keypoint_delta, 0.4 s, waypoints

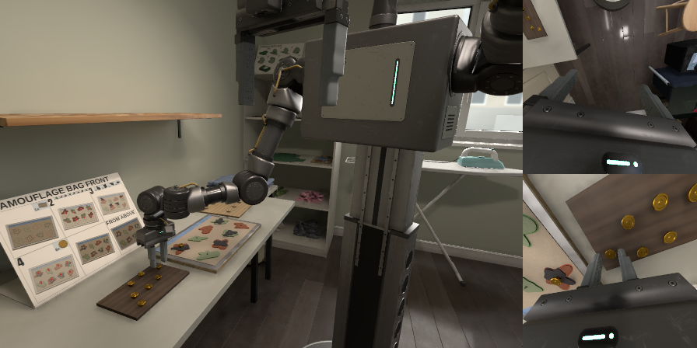R -320 486 798, 1 100 0, -53 0 -85, 30. L 23 -16 329, 0 100 0, 72 0 -70, 110. Base. Camera 524, 1 23 97, 100 -2 0

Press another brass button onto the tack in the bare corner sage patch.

R501514499497500500497500500 L501500500 B500500500
